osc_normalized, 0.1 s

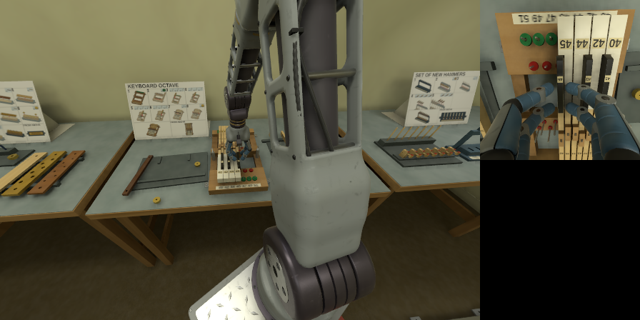R 727 -158 85, -1 -1 -100, 50 87 -1, 17, tips 19 -17 147, 18 16 147, -18 17 147, -18 -17 147. Base. Head -35 43. Camera 289 142 542, 60 -42 -68, -58 -82 0

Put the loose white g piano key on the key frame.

[-0.002, -0.014, 0.053, 0.000, 0.000, 0.000, 0.73, 0.000, 0.000, 0.000, 0.000, 0.000, 0.000, 0.000, 0.000, 0.000, 0.000, 0.000, 0.000, 0.000, 0.000, 0.000, 0.000, 0.000]
